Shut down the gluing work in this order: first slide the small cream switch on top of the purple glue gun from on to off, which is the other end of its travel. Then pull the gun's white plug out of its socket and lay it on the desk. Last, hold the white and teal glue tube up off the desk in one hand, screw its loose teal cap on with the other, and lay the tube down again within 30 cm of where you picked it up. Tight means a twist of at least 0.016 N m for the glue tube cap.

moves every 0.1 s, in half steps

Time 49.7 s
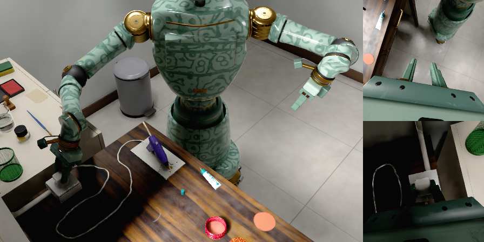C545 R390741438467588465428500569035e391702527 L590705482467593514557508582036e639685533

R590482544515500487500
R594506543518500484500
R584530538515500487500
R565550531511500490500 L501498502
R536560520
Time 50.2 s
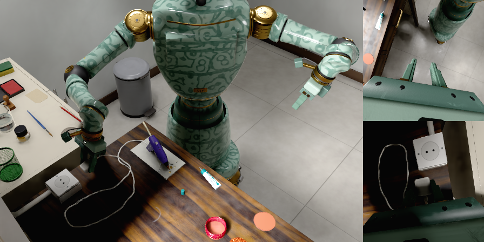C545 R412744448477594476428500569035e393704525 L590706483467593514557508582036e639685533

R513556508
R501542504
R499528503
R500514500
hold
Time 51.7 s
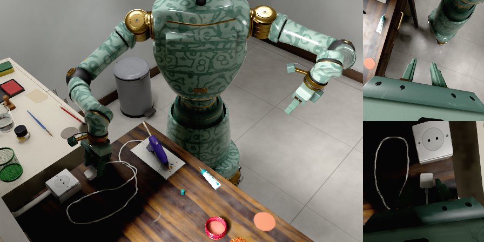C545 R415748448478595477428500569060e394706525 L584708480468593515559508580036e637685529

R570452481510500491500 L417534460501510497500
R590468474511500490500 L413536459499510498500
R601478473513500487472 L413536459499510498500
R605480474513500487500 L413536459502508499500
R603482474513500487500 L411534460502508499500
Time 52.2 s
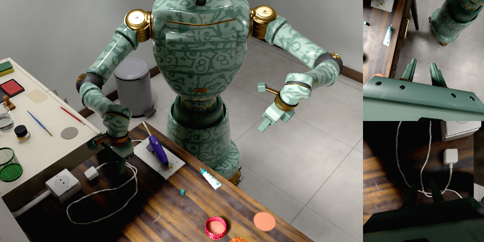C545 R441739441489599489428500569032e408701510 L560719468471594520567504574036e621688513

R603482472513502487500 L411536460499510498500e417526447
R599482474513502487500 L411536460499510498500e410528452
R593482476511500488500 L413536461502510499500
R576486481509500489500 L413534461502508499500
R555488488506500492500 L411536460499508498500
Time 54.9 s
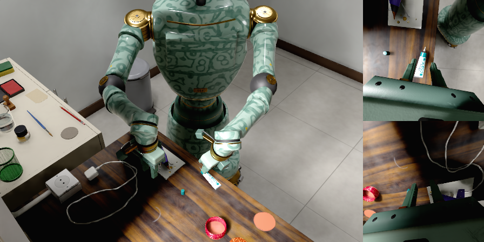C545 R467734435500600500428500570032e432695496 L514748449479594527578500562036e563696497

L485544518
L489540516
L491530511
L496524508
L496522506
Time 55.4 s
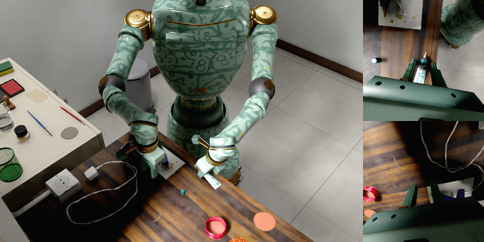C545 R467734435500600500428500570032e432694496 L511757452479594527579500562036e562702499

L497514505
hold
hold
L499502503500500500497
hold
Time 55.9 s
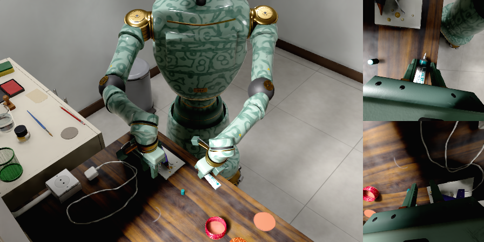C545 R467734435500600500428500570032e432695496 L511759453479594527579500562033e562702499

R500498500 L498502501500500500497
hold
L498502501501500502497
hold
L498502501498500501497
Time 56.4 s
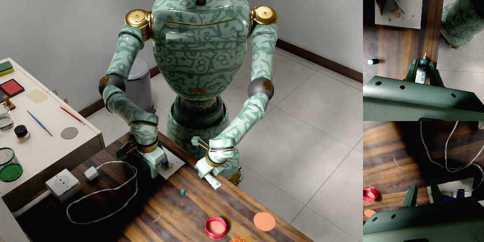C545 R467734435500600500428500570032e432694496 L511759453479594527579500562027e562702499

hold
L498502501500500500497
L498502501501500502500
L498502501501500502497
hold
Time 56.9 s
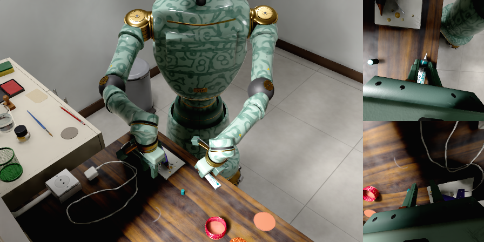C545 R467734435500600500428500570032e432694496 L511759453479594527579500562021e562702499

hold
L498502501
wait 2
L497474499499498503500
L501448496497496505500
L507438489494490515500
R505498503 L512448485493482523500
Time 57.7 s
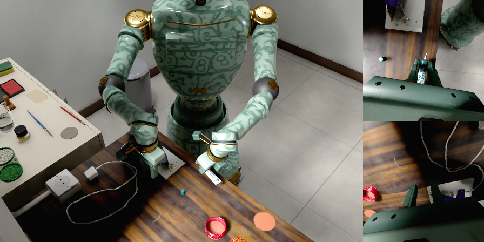C545 R467734434500600500428500570032e432694496 L511751452474593524576505564021e568701498

R525504498 L515460480493476530500
R551512494 L515468480493476530500
R577518489 L515470480493476530500e554532518
R591520489500500500500 L516470478491476530500
R591524489 L516472478491476530500
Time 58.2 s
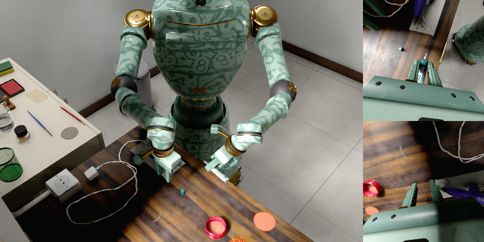C545 R481738432500600501428500570032e445694494 L515742446446584509556528578021e584708501

R579530491 L516472478493476530500
R549532494 L516470480493476530500
R520530498 L516468480493476530500
R504520501 L515468480494478532500
L514468479494480534500
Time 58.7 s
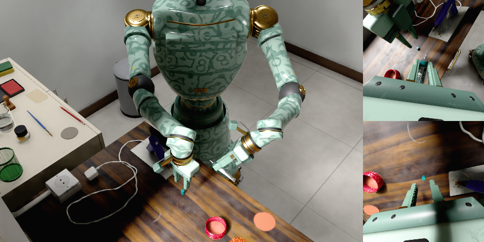C545 R493745431500600500428500570032e458694494 L519734440425566490528545585021e594715508

L518468479497482535500
R500498500 L518468479497482535500
L518468479497482535500
L519468481496482533500
L519468481497482535500
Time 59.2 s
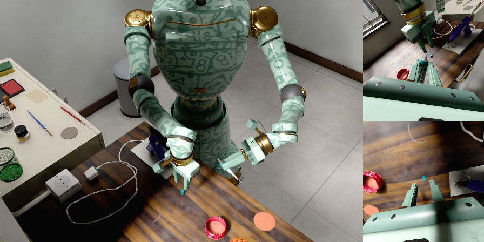C545 R493745431500600500428500570032e458694494 L524727435412542477501551586021e597723514

L519468481497482535500
L517468482496484533500
L517470482497484528500
L513478487499488522500
L510484492499492515500
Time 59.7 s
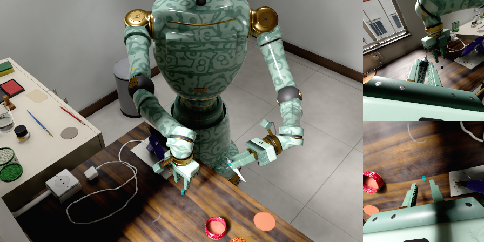C545 R493745431500600500428500570032e458694494 L529718430409514462473550582021e596729519

L505492496499496509500
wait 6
L499498503
hold
L499498503
hold
hold
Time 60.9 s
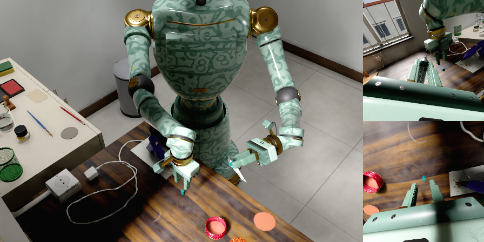C545 R493745431500600500428500570032e458694494 L529718429409510460469549582021e595730520

R501522504500500500497
R502542506
R502548506500500500497
R501540504
R501534502
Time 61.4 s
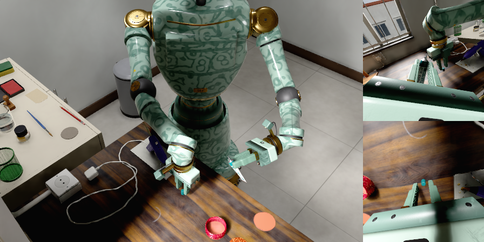C545 R493755432500600501428500570026e459698495 L529718429409510460469549582021e595730520

R501528502
R499516503
hold
hold
R500498500500500500497
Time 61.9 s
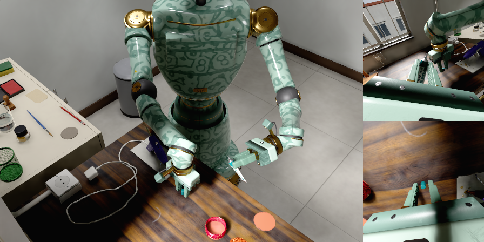C545 R493758432500600500428500570026e460699496 L529718429409510460469549582021e595730520

R500498500500500500496
hold
R500498500500500500497
hold
R501500502500500500497
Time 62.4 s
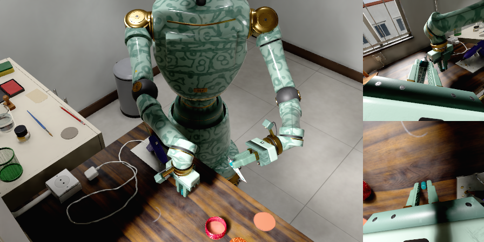C545 R493758432500600501428500570016e460699496 L529718429409510460469549582021e595730520

hold
R499498503500500500497
hold
R500498500500500500497
hold
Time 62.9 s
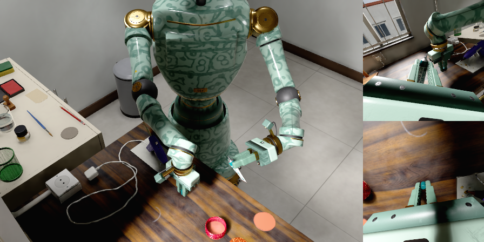C545 R493758432500600501428500570013e460699496 L529718429409510460469549582021e595730520

hold
hold
hold
R503472501496500495500
R504444501492494490500
R508418499489464485500
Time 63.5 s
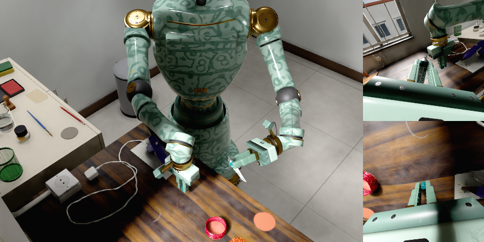C545 R494751432505600497425506566013e455700496 L529718429409510460469549582021e595730520

R515402501484434484500
R520392502480418485500
R522390503477414487500
R522388503473414490500
R525388504470416491500
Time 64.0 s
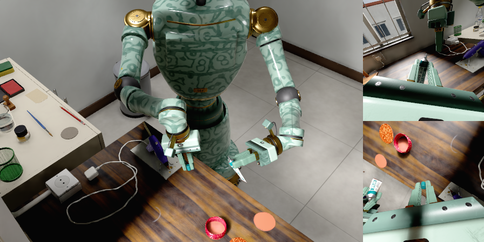C545 R498725432521597487402522503013e446695494 L529718429409510460469549582021e595730520

R536394507466418492500
R549402509462420494500
R570426515459422497500
R586452518457422497500
R583488510456424500500
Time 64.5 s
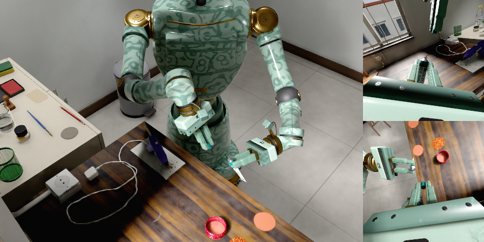C545 R514703435540588475429512430013e449692494 L529718429409510460469549582021e595730520

R566518497457430504500 L500498500
R546532491469456502500
R528530491484484497500
R513516496494498496500
R504504499499500496500
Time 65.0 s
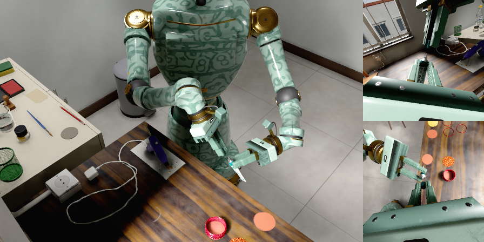C545 R525709433549582470456493411013e455699496 L529718429409510460469549582021e595730520

hold
hold
hold
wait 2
R506500500492502494500
R515502499486504490500
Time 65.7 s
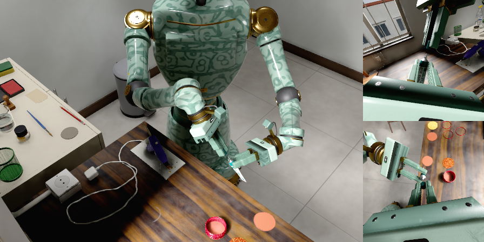C545 R526709433551579467455492411013e454701496 L529718429409510460469549582021e595730520

R512504498484506489500
R508506497486504490500
R504506499
R504504499
R504504501
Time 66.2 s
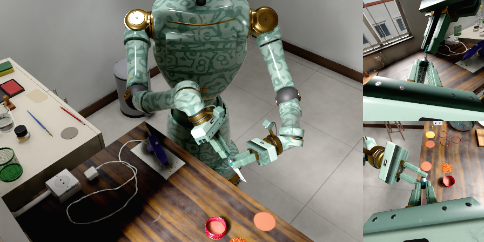C545 R527710432555573460452488413013e453707498 L529718429409510460469549582021e595730520

R502504499
R500502500
hold
R501498502
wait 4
R500500500
R502502499
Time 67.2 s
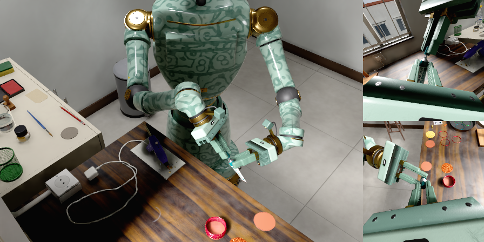C545 R528711432555573460452488413013e453707498 L529718429409510460469549582021e595730520

R502502499
R502502499
R502502499
hold
R503500501
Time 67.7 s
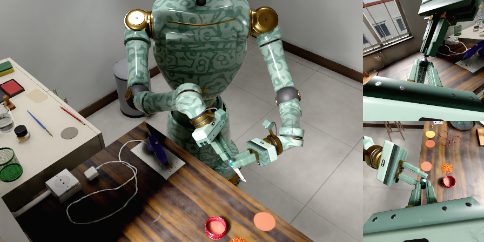C545 R528712432555573460452488413013e454707498 L529718429409510460469549582021e595730520

hold
R500498500
R500498500500500500496 L501498502500500500496
R500498500500500500508 L501498502500500500509
R500498500
hold
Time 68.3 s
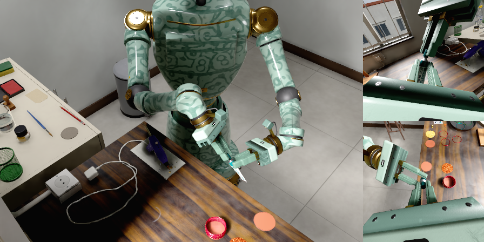C545 R528712431555574460452488413013e454707498 L529717429409510460469549582021e595730520

hold
R499500503
hold
R501500504
hold
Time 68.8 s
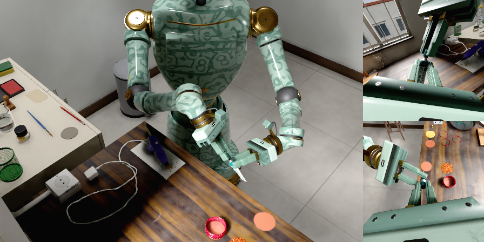C545 R529712432555573460452488413013e454707498 L529718429409510460470549582021e595730520

R501498502
R500498500
hold
R502496499
R500498500505498503500
R500498500510498505500
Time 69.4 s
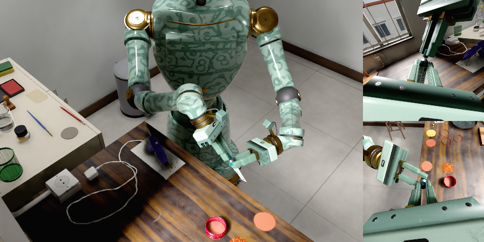C545 R529712431554575462453490412013e455706498 L529717429409510460469549582021e595730520

R498500501511496509500
R498498501511496509500
hold
hold
R499498503500500500500
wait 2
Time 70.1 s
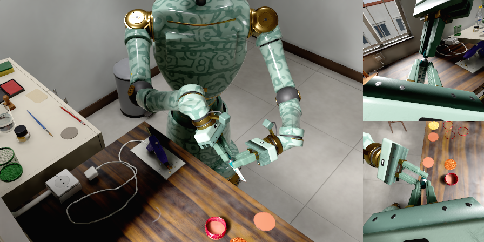C545 R529712431551580469455494411013e457701496 L529717429409510460469549582021e595730520

R500498500521534487500
R500500500544568473500
R501500502553582468500
R499498503553584468500
R499498503553584468500
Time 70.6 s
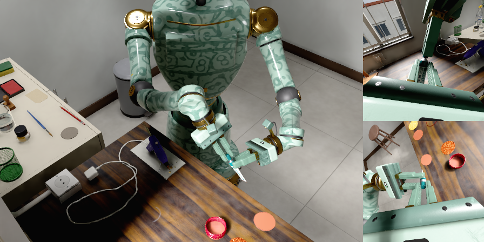C545 R529712431552580469420533451013e458702497 L529717429409510460469549582021e595730520

R498498501553584468500
R500498500553586468500
R500498500553586468500e512508504
R501498502553584468500
R499500503553584468500
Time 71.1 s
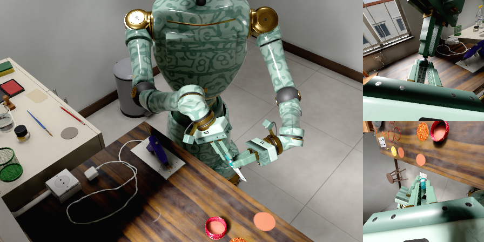C545 R529712431552580469430560538013e460703497 L529717429409510460469549582021e595730520

R499500503553584468500
R499498503553584468500
R501498502553584468500
R501498502553584468500
R500498500553584468500
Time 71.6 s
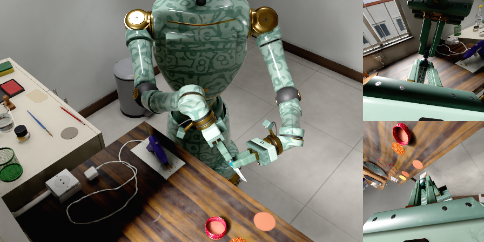C545 R529712431552579469500537593013e462705498 L529718429409510460470549582022e595730520

R498498501552586466500
R499500503552586466500e515510506
R499500503553584468500
R501500502553584468500
R500498500554584467500
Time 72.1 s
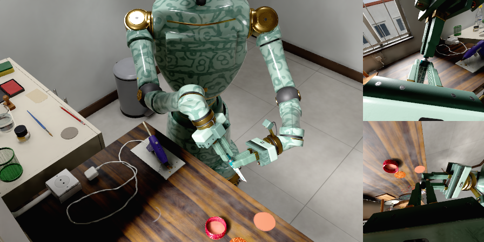C545 R529712431552579468570482569013e465706499 L529718429409510460470549582022e595730520

R498498501554584465500
R499498503552586466500
R499500503553586468500
R501500502553584468500
R501498502553584468500
